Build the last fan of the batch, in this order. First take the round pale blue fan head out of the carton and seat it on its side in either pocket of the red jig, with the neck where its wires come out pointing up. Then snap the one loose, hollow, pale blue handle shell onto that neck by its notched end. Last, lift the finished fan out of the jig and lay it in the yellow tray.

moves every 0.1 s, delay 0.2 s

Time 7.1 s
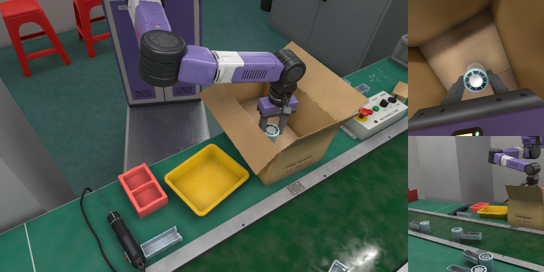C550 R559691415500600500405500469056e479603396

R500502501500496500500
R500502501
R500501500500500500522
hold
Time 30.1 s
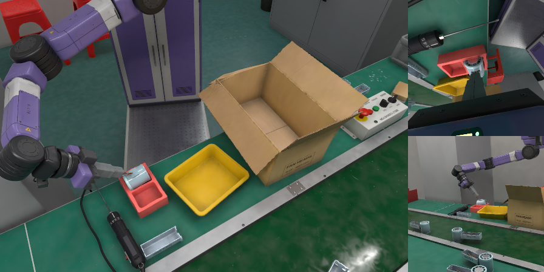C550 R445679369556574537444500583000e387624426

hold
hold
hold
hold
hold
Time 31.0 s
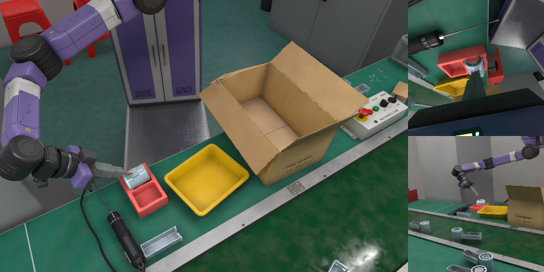C550 R445679369556574537444500583000e387624426

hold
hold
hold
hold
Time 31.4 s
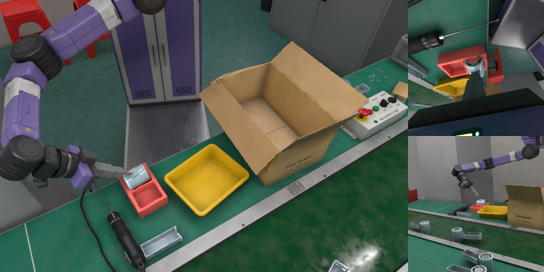C550 R445679369556574537444500583000e387624426

R501502500e500498499
R501504501500500500530
R501504501
R501502501
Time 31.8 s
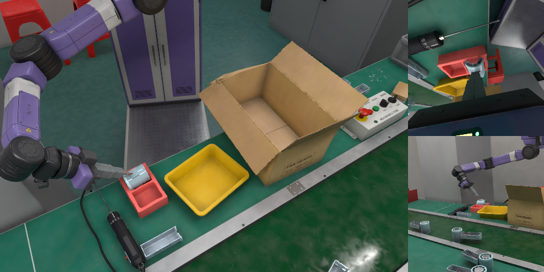C550 R445680369556574537444500583000e387623426

R501501501
R501499501500500500517
R500496501
R500493500500500500504
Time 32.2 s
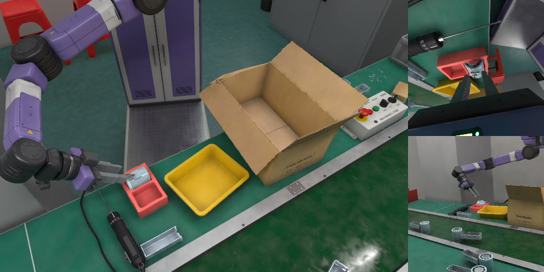C550 R445682369556574537444500583039e387624426

R502489499
R504487497500500501500
R508487492
R513489486499501502503
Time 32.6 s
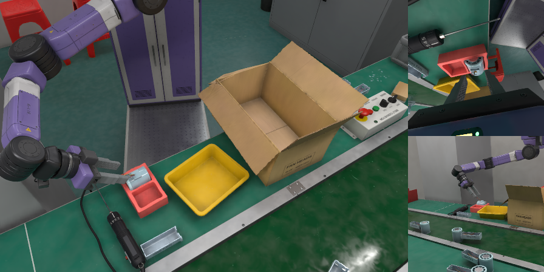C550 R445679368556574537444500583046e387623426

R520493480498501503500
R525496475497501503500
R530501471497501503500
R534505467497501504503
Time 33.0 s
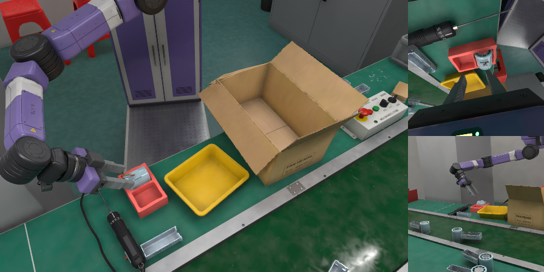C550 R452675361553577535445500583049e392619420

R536508465497502505500
R536508466497502505500
R533508468497502504500
R529507471497501504500
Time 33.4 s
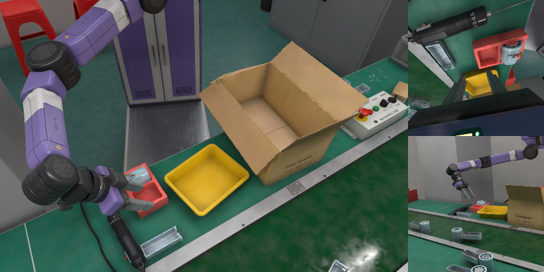C550 R467678346549581532447499585052e408617408

R524505476497501503500
R519504481497501503500
R512502487498501502500
R508501492
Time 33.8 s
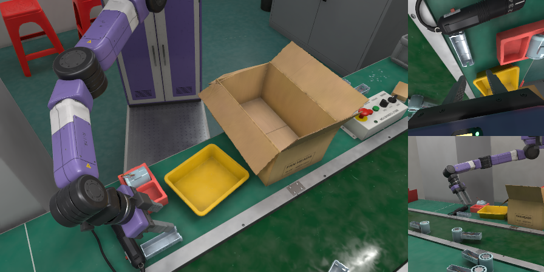C550 R479681334545585528448500585052e428616398

R504500496
hold
hold
hold
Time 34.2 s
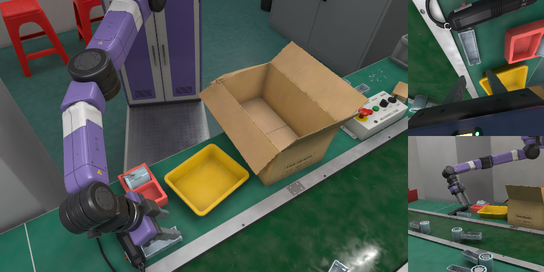C550 R483682331545585527448500586052e437615396

hold
hold
hold
R499498501
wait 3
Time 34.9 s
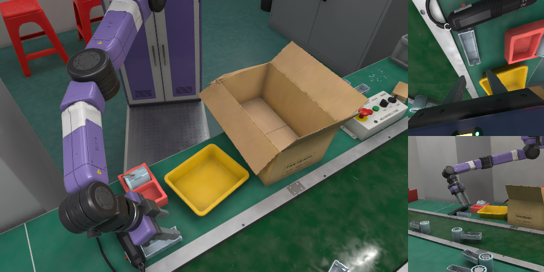C550 R482682331545585527448500586052e437615396

R500503501500500500495
R500507501500500500493
R501514501
R501519501
R501523501
